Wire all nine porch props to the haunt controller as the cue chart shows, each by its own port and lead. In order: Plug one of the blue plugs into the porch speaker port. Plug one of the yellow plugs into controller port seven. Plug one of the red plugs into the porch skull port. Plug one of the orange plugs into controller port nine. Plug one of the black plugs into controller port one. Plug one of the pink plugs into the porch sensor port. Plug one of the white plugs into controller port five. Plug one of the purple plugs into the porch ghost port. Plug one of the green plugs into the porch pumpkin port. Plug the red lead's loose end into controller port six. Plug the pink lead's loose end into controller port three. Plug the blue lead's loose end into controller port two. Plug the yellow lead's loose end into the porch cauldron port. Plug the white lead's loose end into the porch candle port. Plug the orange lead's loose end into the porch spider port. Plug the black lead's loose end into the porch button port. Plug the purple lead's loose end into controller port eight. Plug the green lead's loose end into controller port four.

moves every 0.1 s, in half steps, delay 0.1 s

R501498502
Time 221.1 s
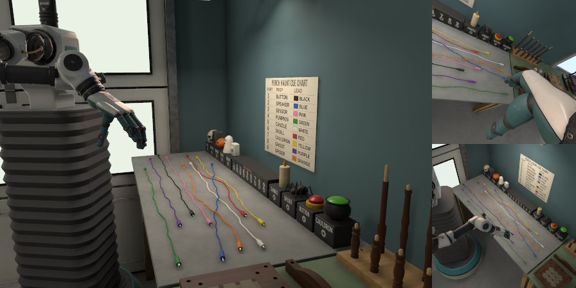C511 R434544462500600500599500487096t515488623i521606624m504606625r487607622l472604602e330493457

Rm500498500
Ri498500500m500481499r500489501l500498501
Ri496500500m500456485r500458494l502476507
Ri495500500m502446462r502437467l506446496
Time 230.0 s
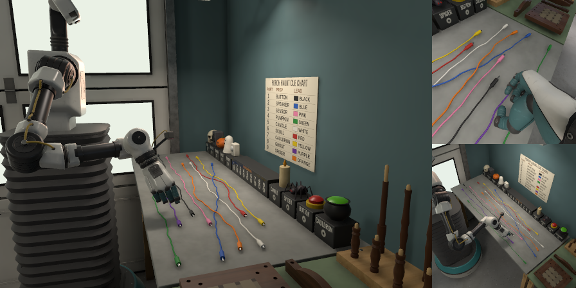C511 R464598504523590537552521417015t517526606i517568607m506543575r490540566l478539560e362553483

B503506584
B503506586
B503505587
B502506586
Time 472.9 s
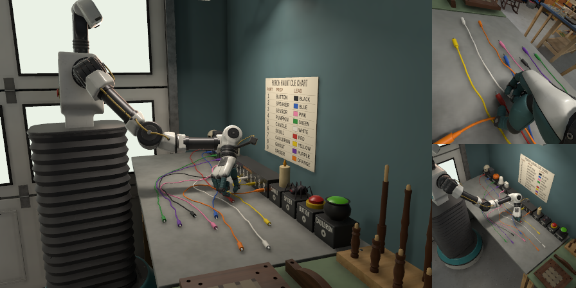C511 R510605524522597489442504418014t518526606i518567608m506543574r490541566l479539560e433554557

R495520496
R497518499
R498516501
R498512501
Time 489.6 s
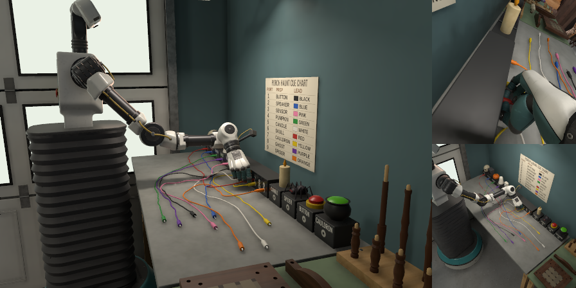C511 R527606563523597508517504401000t513537605i519556609m507545562r490542556l478542551e432557576

R509498507499494498500t504512493i503486492
R503498505499490498500t501500500i500499500
R499498503499488498500t500498500i500502500
R494500501500490500500t500496500i500504500
R491502501500492500500t501492501i500507499m500499503r500499502l500499501
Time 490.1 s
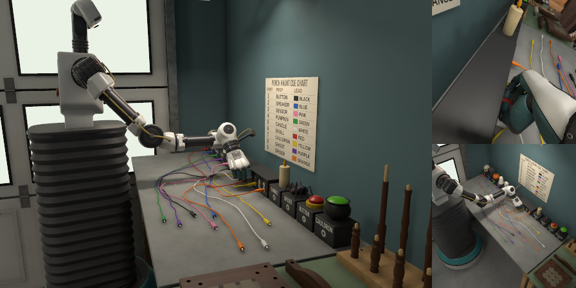C511 R527605563523597509521504402000t513536605i518558609m507545562r490542556l478542551e430559575

R490500499t502490502i499508499m500499507r501497503l501497503
R486490499t503489503m500498507r500499506l501498505
R480482498498498501500t504490503i499507501m500500506r500499504l500499503
R475474494t503494502m500500505r500500503l500500502
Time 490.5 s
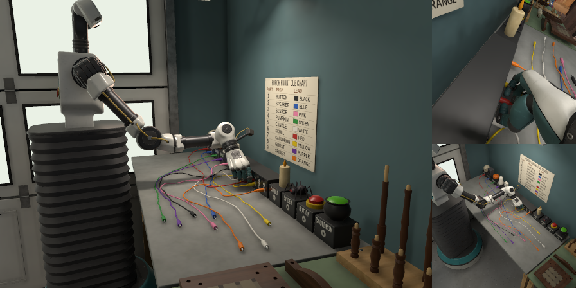C511 R526605563523597510525504403009t516530606i518564607m507543569r490540560l479539554e428560573

R471470490t501502500i500499500r500500502l500500502
R455472487t499505499i500497500r500500502
R442474486r500500502l501500502
R445480486r500500502
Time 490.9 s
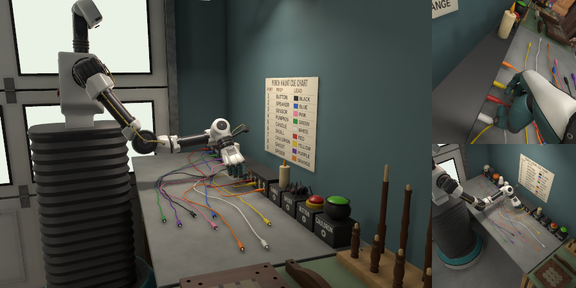C511 R521600561523597509526503403012t518527607i518566608m507543574r490540563l478539557e423564569

R459484490i500499500r500500502l500500502
R478490494
Rl500500501
hold
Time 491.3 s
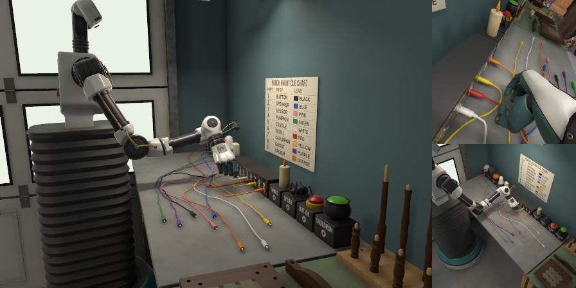C511 R513598559523597509526503403009t518530606i518564608m507543574r490540565l478539559e417567564

hold
R492496479500506500500t499492501i499507500
R488498456500510500500
R481500425500518500500t499495500
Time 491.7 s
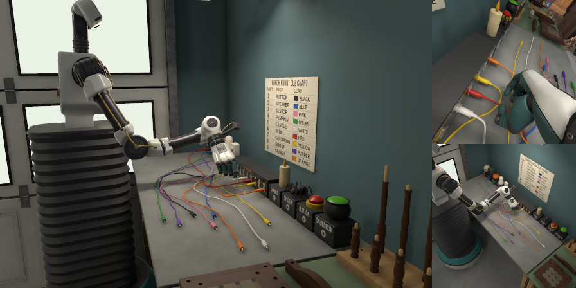C511 R513598559523597509526503403010t517529606i518565608m507543574r490540566l478539559e417567563

R478502408498522501500
R474502394497524499500
R471502389497526499500
R471502389500526500500
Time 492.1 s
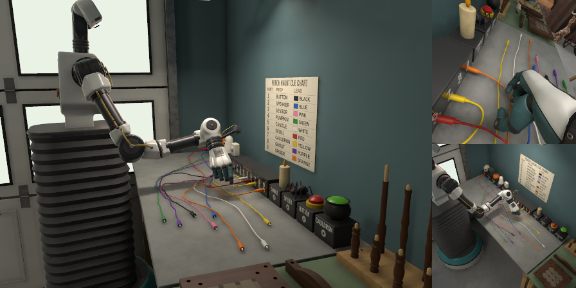C511 R509599541523597505511503401019t516523607i517571608m507543574r490540566l478539559e416566550

R473500388498526501500
R473502388498526501500
R473502388497526499500
R472502386497528499500
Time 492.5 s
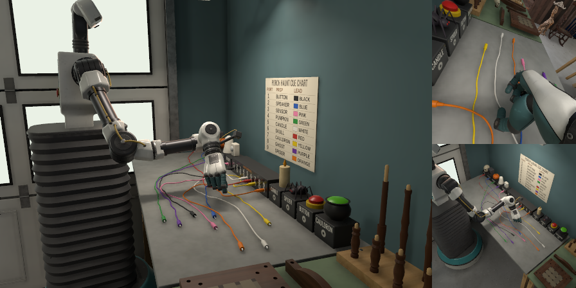C511 R505600521524597501496502400019t516523607i517571608m507543574r490540566l478539559e413560534

R473502385498528501500
R473502388498526501500
R474500390498526501500
R474500399497524499500m500500501
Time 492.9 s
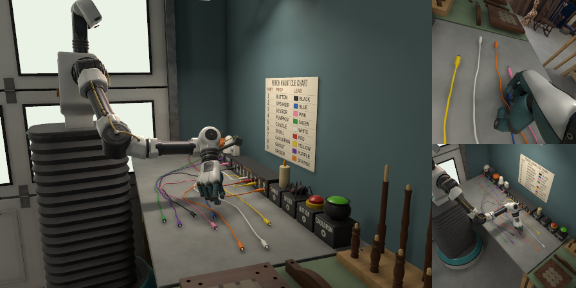C511 R499601496523597495476501403019t516523607i517571608m507543574r490540566l478539559e412552521

R479500410497522499500
R482500431498516501500
R487498452500510500500
R492496475500506500500
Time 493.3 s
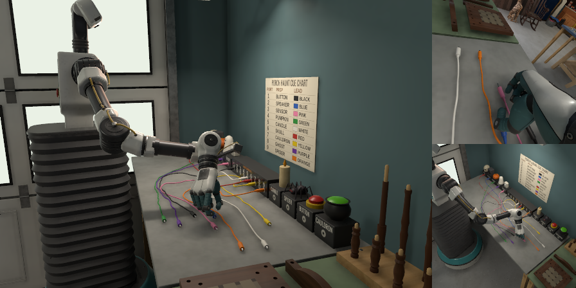C511 R495602478522597491462500407019t516523607i517571608m507543575r490540566l478539559e413546516

hold
hold
hold
hold
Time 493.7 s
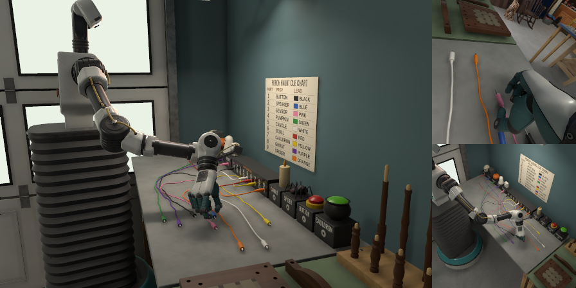C511 R495602474522597491460500409019t516523607i517571608m507543575r490540566l478539559e414545515

R499508494499502498500
R498520485500504500500
R496526486500504500500
R497524490
R496522498
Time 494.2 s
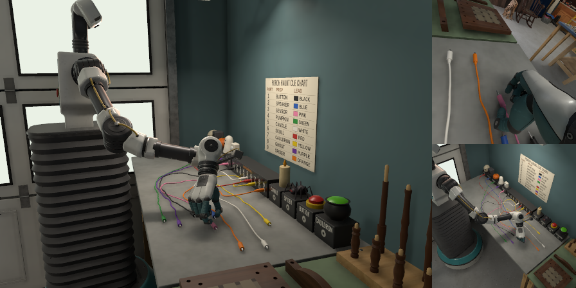C511 R495606472522597490458500409019t516523607i517571608m507543575r490540566l478539559e416547518

R498520501
R498514501
R497512502
hold
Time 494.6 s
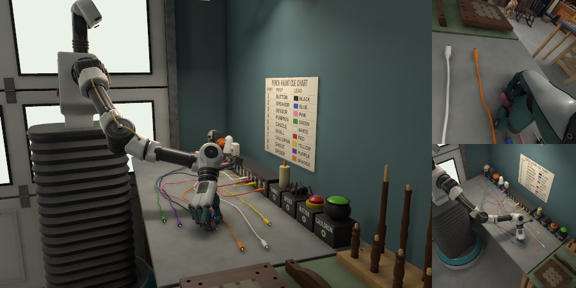C511 R495610471522597490458500409019t516523606i517571608m507543575r490540566l478539559e417549521

Rt501500500
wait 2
Rt501504501i501495501
hold
Ri500495500
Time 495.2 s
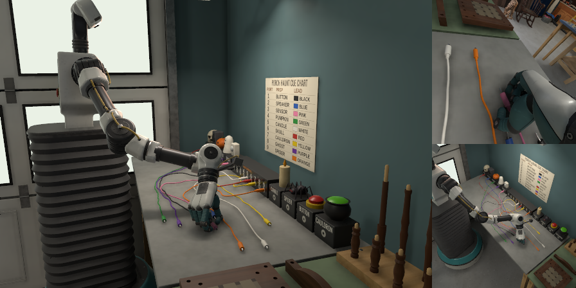C511 R495610471522597490458500409019t517523606i517571607m507543575r490540566l478539559e417549521

Rt500503500i500495500
Ri500495500
Rt499498500i500495500
Ri500495500
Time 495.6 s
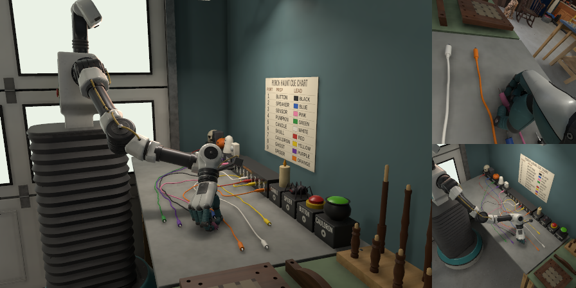C511 R495611471522597490458500409012t518527606i518563607m507543575r490540566l478539559e417549521

Ri500496501
R498502504i500496501
Ri500496501
Ri501495500
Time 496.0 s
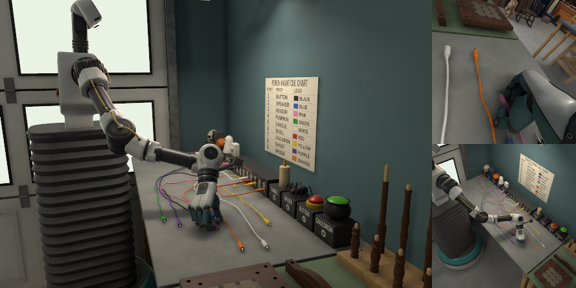C511 R494610471522597490458500409012t517524606i518558608m507543575r490540566l478539559e417549521

Ri501495500
Ri501495500
Rt500504500i500497498m500500499
Rt501515496i502489492m500500497r500501498l501501498
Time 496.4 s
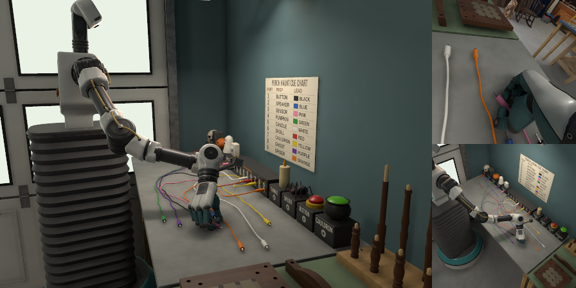C511 R495611471522597490458500409009t517524605i519553608m507543575r490540566l478539559e417549521

Rt502523491i504483486r500500497
R496496500t502522490i504482486m500500497r500500497l501500497
R496488500t503521489i505477482m500500497r500500497l500500498
R496478500t503521488m500500497r500500497l500500498
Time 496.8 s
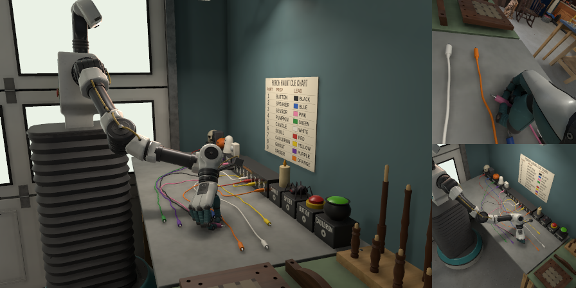C511 R495611472522597490458500409001t517532605i519552606m507543572r490540563l479540558e417549522

R497470499t503519488m500500497r500500497l500500498
R497460502t502514491i504480485m500500497r500500497l501501498
R497454502t502510493i504483488m500500497l500501498
R498450501t501506495i503485490m500500497r500501497l500501498
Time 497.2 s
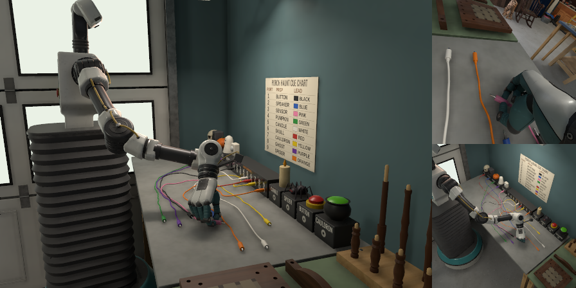C511 R494607471522597490458500409000t517534607i519553609m507543567r490540559l479540554e416547518

R498458501m500500497l500500498
R497470502l500501498
Rm500501498r499501499
hold
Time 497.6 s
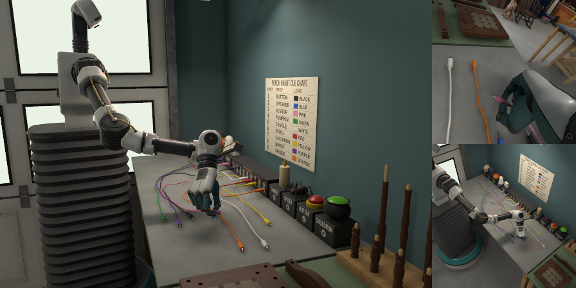C511 R494600471522597490458500409000t517534607i519553609m507543564r490541557l479541552e414543514

hold
Rm500501500r500502499
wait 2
R495494519500494500500t501505495i503487491
R491494540499486503500t501504496i503489492
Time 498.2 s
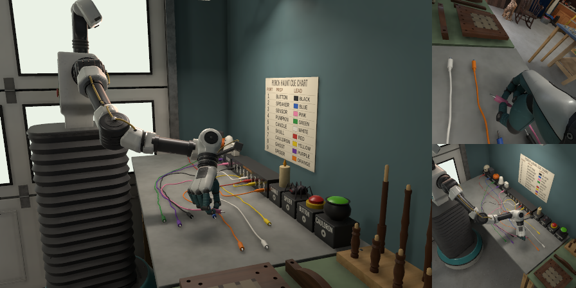C511 R494599471522597490458500409001t517534607i519553609m507545563r490543556l478542551e414543513

R486494562500476504500t500502497i502490493
R482494576501468506500t500501497
R480494584501464506500
R481496588501464506500t501503497i501489493
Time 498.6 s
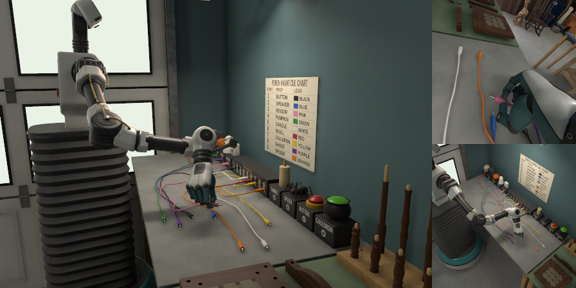C511 R492598484520598494474499403002t517532606i521553609m507545563r490543556l478542551e408541509

R482494587501464506500t501504497
R484496586501464506500t501505497i501488493
R484496582500466507500t501501498i502492495
R485496576501470506500
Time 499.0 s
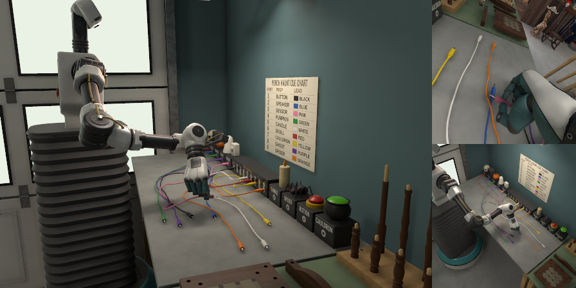C511 R489598498518598498495499400001t517533607i519553609m507545563r490543556l478542551e403541506

R489496563501476506500
R492496545500482504500
R494498525501490502500
R499496510
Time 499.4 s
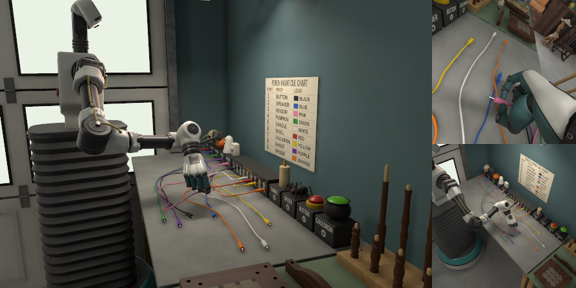C511 R486598511514599501513499401002t517531606i522552608m507545563r490543556l478542551e400545508

hold
hold
hold
hold
B499500501
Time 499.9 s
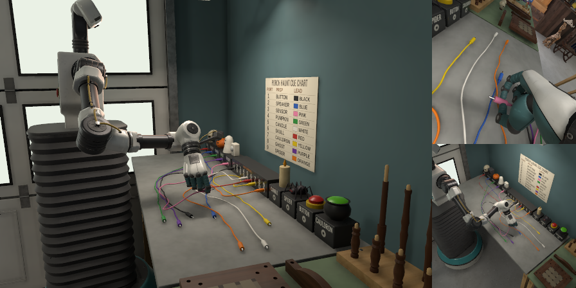C511 R486598512514599502514500401002t517531606i522552608m507545563r490543556l478542551e399545508

B494497511
B485491527
B476485543
Rt502502498 B472483549
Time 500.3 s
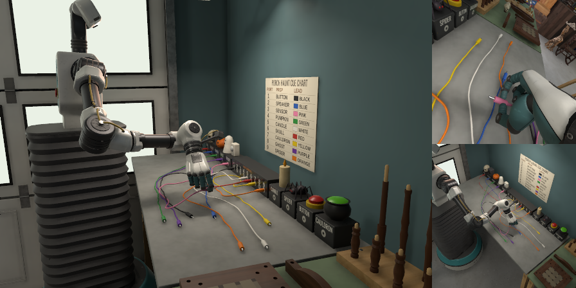C511 R489598516514599502519499402002t517531606i522552608m507545563r490543556l478542551e401545507

B474484545
B482489532
hold
hold
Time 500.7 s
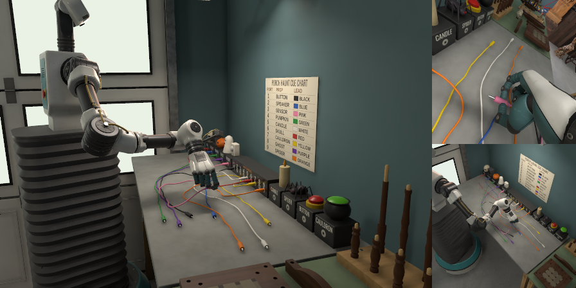C511 R492598520514599504530500405003t518531606i522552608m507545563r490543556l478542551e407545504

hold
hold
hold
hold
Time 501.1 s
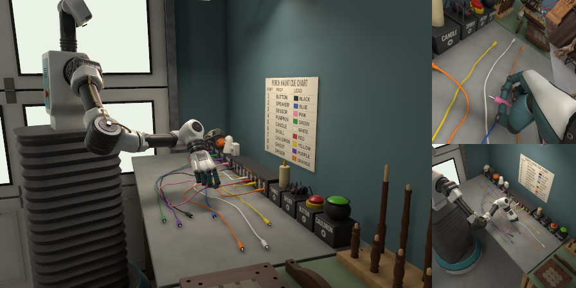C511 R493598523514599504530500405003t518531606i522552608m507545563r490543556l478542551e407545504

hold
hold
hold
R484498519502494499500
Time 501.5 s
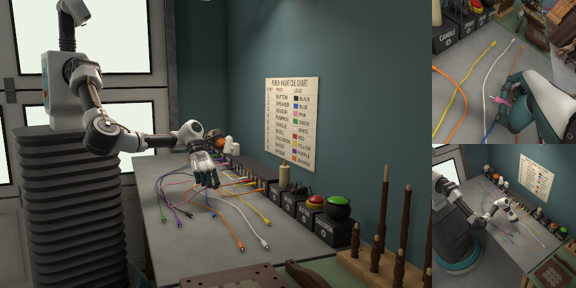C511 R492598522514599504530500404003t518531606i522552608m507545563r490543556l478542551e407545504

R465500535501486497500
R444502554502476496500
R432504569502470496500
R425506577504466495500
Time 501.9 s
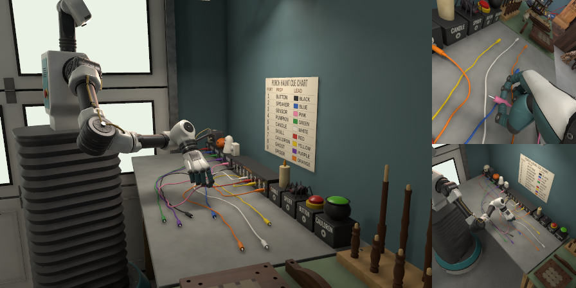C511 R485598529515599506540500408003t518531606i522552608m507545563r490543556l478542551e403545502

R423506581504466495500
R421506582504466495500t502503498i498492495
R423506581504466495500t503504498i499491494
R426506579504466495500t502502498i499492495
